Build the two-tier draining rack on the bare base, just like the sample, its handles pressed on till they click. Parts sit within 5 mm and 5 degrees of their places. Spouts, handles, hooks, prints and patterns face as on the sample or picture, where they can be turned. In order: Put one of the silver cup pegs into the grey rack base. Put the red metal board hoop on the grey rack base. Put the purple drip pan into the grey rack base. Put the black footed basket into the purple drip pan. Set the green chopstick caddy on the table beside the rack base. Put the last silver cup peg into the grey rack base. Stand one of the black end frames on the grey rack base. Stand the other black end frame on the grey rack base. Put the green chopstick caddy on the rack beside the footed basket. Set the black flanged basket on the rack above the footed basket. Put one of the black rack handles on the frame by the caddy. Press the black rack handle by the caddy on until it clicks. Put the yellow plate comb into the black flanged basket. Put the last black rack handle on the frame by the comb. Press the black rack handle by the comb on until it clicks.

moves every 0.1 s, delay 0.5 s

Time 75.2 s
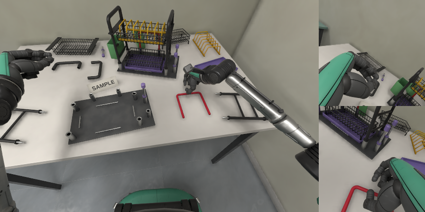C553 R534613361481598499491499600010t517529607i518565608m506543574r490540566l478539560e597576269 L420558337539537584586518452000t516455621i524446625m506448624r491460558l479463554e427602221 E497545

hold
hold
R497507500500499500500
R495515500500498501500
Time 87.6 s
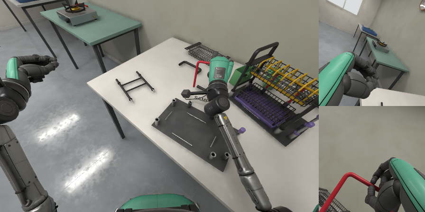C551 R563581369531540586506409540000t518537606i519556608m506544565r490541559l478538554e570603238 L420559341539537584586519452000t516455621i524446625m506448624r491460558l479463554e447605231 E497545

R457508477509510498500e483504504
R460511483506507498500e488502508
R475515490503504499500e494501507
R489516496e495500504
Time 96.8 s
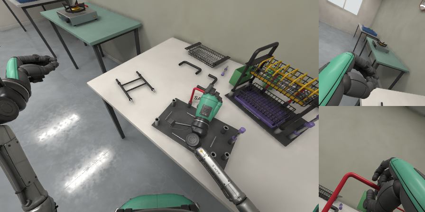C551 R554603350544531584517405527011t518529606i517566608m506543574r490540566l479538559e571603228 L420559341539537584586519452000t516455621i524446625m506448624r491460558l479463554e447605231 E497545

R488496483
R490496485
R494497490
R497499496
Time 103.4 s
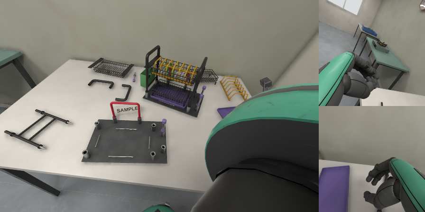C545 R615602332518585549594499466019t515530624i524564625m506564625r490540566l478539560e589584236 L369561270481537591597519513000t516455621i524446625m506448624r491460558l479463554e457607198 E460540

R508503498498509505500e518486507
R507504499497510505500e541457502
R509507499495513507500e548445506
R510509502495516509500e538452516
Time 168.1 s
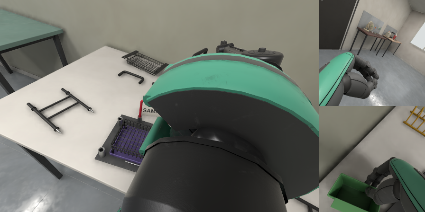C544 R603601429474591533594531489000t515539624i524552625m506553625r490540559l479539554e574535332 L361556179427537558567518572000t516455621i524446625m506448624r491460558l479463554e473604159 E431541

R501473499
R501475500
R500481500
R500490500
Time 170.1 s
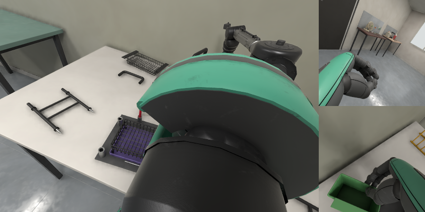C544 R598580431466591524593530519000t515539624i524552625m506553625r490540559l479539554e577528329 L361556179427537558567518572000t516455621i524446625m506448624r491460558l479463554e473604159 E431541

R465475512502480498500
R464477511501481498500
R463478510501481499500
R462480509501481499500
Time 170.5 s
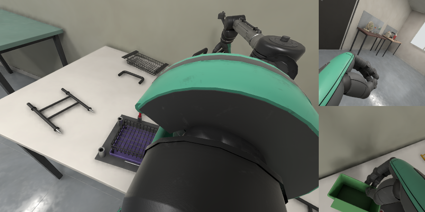C544 R586570435463592516586527543000t515539624i524552625m506553625r490540559l479539554e575525330 L361556179427537558567518572000t516455621i524446625m506448624r491460558l479463554e473604159 E431541

R462481509500480499500
R460483508500480499500
R458486507500481499500
R458488505500481499500
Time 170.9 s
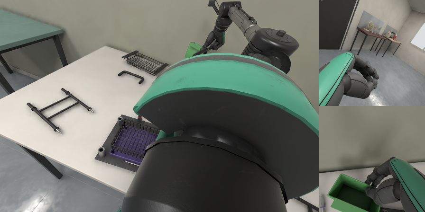C544 R572561439463593507572524565000t515539624i524552625m506553625r490540559l479539554e571524334 L361556179427537558567518572000t516455621i524446625m506448624r491460558l479463554e473604159 E431541

R457490504500480500500
R456492503500480500500
R455494502499481500500
R455496500499481501500
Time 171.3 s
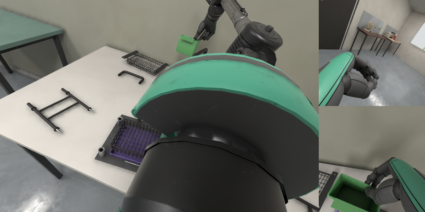C544 R558555442463593498554523581000t515539624i524552625m506553625r490540559l479539554e566524338 L361556179427537558567518572000t516455621i524446625m506448624r491460558l479463554e473604159 E431541

R456499498499481501500
R456501496499481501500
R456503495499481501500
R456505493499480501500
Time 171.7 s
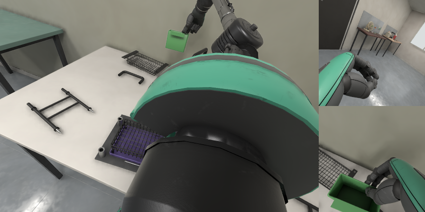C544 R538552443467593487527523593000t515539624i524552625m506553625r490540559l479539554e554525345 L361556179427537558567518572000t516455621i524446625m506448624r491460558l479463554e473604159 E431541

R456507491499480502500
R457509489499481502500
R459511487499481502500
R460512485499480502500
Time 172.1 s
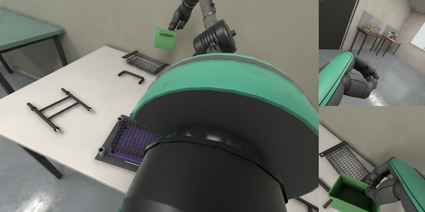C544 R520553441470593476501525597000t515539624i524552625m506553625r490540559l479539554e543530350 L361556179427537558567518572000t516455621i524446625m506448624r491460558l479463554e473604159 E431541

R461514483499480502500
R462514481499481503500
R464515479500481503500
R466516477500480503500
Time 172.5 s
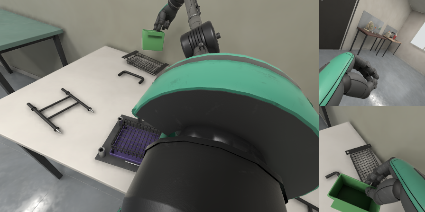C544 R502556437476592468473526593000t515539624i524552625m506553625r490540559l479539554e535532351 L361556179427537558567518572000t516455621i524446625m506448624r491460558l479463554e473604159 E431541

R468518475500480503500
R470519473500480503500
R472519471500481502500
R474519470501481503500
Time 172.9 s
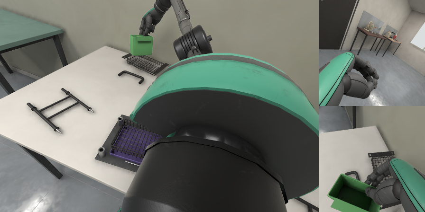C544 R487562429483591462448525582000t515539624i524552625m506553625r490540559l479539554e533536352 L361556179427537558567518572000t516455621i524446625m506448624r491460558l479463554e473604159 E431541

R476519468501480503500
R478520467501480503500
R480520465501481503500
R482521464502481503500
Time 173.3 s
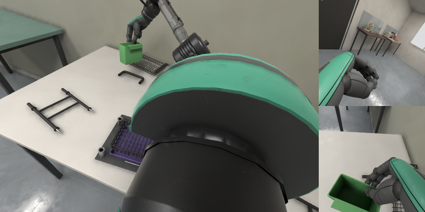C544 R475570419491591459427522565000t515539624i524552625m506553625r490540559l479539554e534541351 L361556179427537558567518572000t516455621i524446625m506448624r491460558l479463554e473604159 E431541

R484521463502480503500e511499498
R485521462502480503500
R487519464502482502500
R492512476501489501500
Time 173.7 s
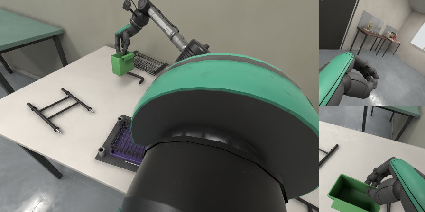C544 R467577408498591459413518546000t515539624i524552625m506553625r490540559l479539554e537543350 L361556179427537558567518572000t516455621i524446625m506448624r491460558l479463554e473604159 E431541

hold
hold
hold
R500500500
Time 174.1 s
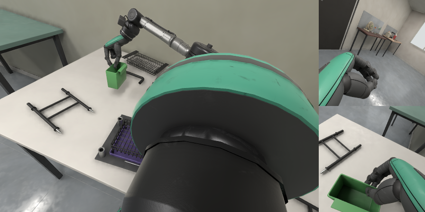C544 R461586393505593463403513521000t515539624i524552625m506553625r490540559l479539554e541543349 L361556179427537558567518572000t516455621i524446625m506448624r491460558l479463554e473604159 E431541

R500501499500499500500
R498506494500497501500
R497513489500495502500
R496520483500493502500
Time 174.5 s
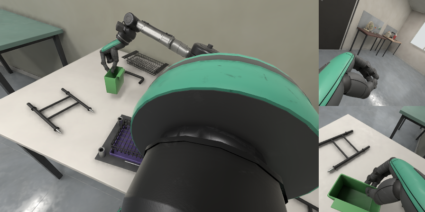C544 R460588389506593464402513515000t515539624i524552625m506553625r490540559l479539554e542543349 L361556179427537558567518572000t516455621i524446625m506448624r491460558l479463554e473604159 E431541

R496523480501492502500
R496523481501493502500
R497520486500495502500
R498516492
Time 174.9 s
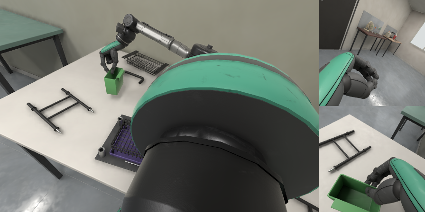C544 R459590387507593465401511512000t515539624i524552625m506553625r490540559l479539554e543544349 L361556179427537558567518572000t516455621i524446625m506448624r491460558l479463554e473604159 E431541

R499511497500499500500
R500505500
hold
hold
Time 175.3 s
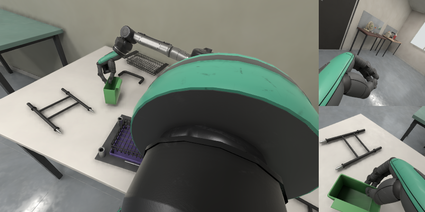C544 R457599380507594466400509503000t515539624i524552625m506553625r490540559l479539554e544547348 L361556179427537558567518572000t516455621i524446625m506448624r491460558l479463554e473604159 E431541

R500500500t501511497i499494498m500495498l500499500
Rt500504499i500498499m500498499l500499500
Rt500499500i500501500m500501500l500501500
Ri499502500l500501500
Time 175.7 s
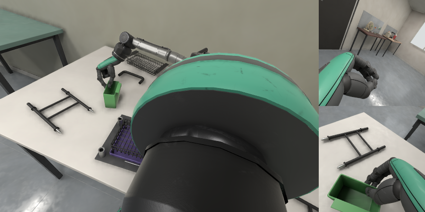C544 R457602379508594466400509502000t515539624i524552625m506553625r490540559l479539554e544549348 L361556179427537558567518572000t516455621i524446625m506448624r491460558l479463554e473604159 E431541

Rt500499500i500502500m500502500
Rt500498500i500503500m500503500
Rt500494500i500507500m500507500r500500501l501500501
Rt500492500i500509500m500508500r500500502l500500502
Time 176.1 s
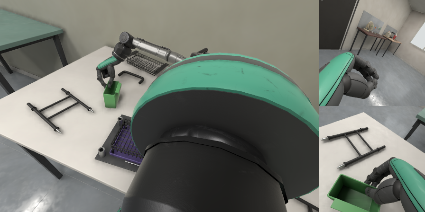C544 R457602380508594466400509502000t515538624i525553625m506554625r490540559l479538554e543549348 L361556179427537558567518572000t516455621i524446625m506448624r491460558l479463554e473604159 E431541

Ri500508500m500507500r500501504
Rr500501504l500500502
Rr500500504
Rl501500502
Rr499500502
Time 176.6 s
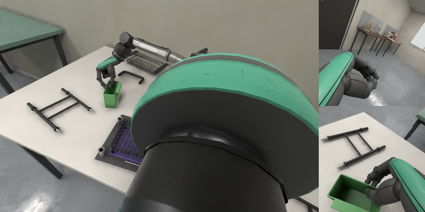C544 R457603379508594466400509502010t515534624i524558625m506559625r490540559l479539554e543549348 L361556179427537558567518572000t516455621i524446625m506448624r491460558l479463554e473604159 E431541

Rr499500502l500500502
hold
Rr500500501
Rl500500501
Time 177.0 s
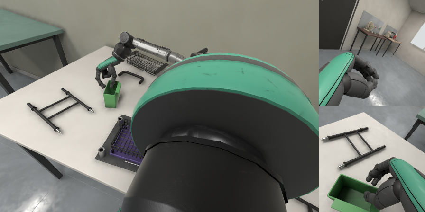C544 R457603379508594466400509502020t515529624i524565625m506565625r491540564l479539557e543549348 L361556179427537558567518572000t516455621i524446625m506448624r491460558l479463554e473604159 E431541

hold
R500495500t500497500i500503500m500503500
R500488500
R500479501
R501472501500501500500
R502471501500504500500
R505477501500509500500
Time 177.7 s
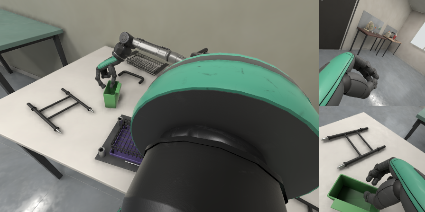C544 R457603379508594466400509502021t515529624i524565625m506565625r490540566l478539559e543549348 L361556179427537558567518572000t516455621i524446625m506448624r491460558l479463554e473604159 E431541

R508484503500514500500
R511488504500517500500
R512489505501518501500
R512490505501518500500
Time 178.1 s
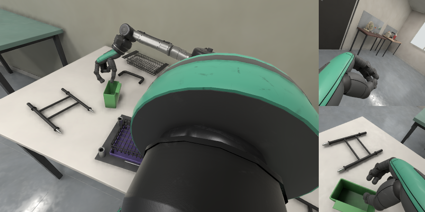C544 R457592380507594466400509504026t515526624i524568625m506568625r490540566l478539560e545544348 L361556179427537558567518572000t516455621i524446625m506448624r491460558l479463554e473604159 E431541

R512491505500517500500
R510491504500515500500
R508493503500513500500
R506495502500510500500
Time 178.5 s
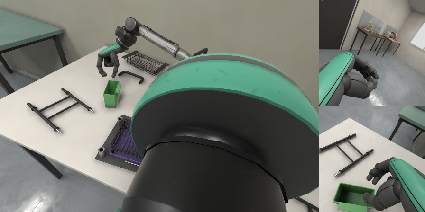C544 R461587382499594466404508526026t515526624i524568625m506568625r490540566l478539560e551553344 L361556179427537558567518572000t516455621i524446625m506448624r491460558l479463554e473604159 E431541

R504497501500506500500
hold
hold
R500500500
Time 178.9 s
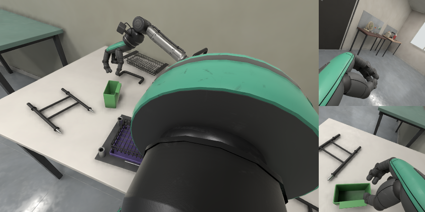C544 R466583383491594467412508546026t515526624i524568625m506568625r490540566l478539560e555558340 L361556179427537558567518572000t516455621i524446625m506448624r491460558l479463554e473604159 E431541

R500499500500500500500
hold
B503500500
R500500500 B510500501
B518500502
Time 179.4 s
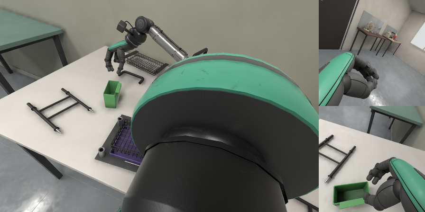C544 R467583384490594467414508551026t515526624i524568625m506568625r490540566l478539560e556560339 L361556179427537558567518572000t516455621i524446625m506448624r491460558l479463554e473604159 E431541

B526500503
B532500504
B538500504
B542500504
B544500504
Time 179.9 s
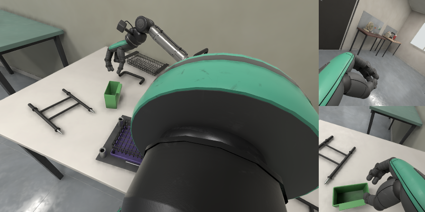C544 R466582384489594467414508551026t515526624i524568625m506568625r490540566l478539560e556560339 L361556179427536558567519572000t516455621i524446625m506448624r491460558l479463554e473604159 E431541

B545500505
B544500505
B543500505
B539500504
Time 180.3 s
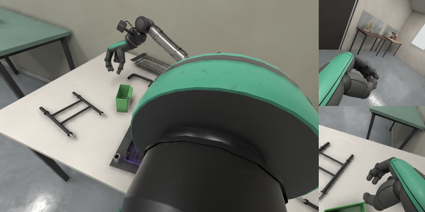C544 R466583384489594467414508551026t515526624i524568625m506568625r490540566l478539560e556560339 L361556179427537558567518572000t516455621i524446625m506448624r491460558l479463554e473604159 E431541

B534500504
B528500503
B521500502
B513500501
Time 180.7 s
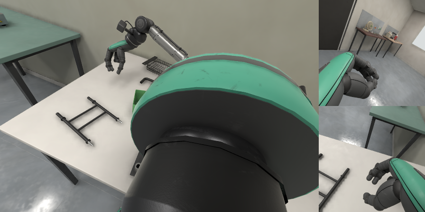C544 R467583384490594467414509551026t515526624i524568625m506568625r490540566l478539560e556560339 L361556179427537558567518572000t516455621i524446625m506448624r491460558l479463554e473604159 E431541

hold
hold
hold
hold
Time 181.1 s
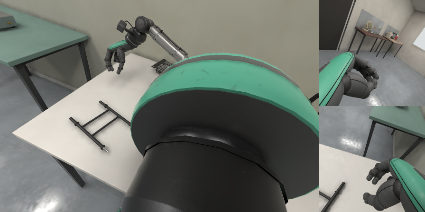C544 R467583384490594467414509551026t515526624i524568625m506568625r490540566l478539560e556559339 L361556179427537558567518572000t516455621i524446625m506448624r491460558l479463554e473604159 E431541

hold
hold
hold
hold
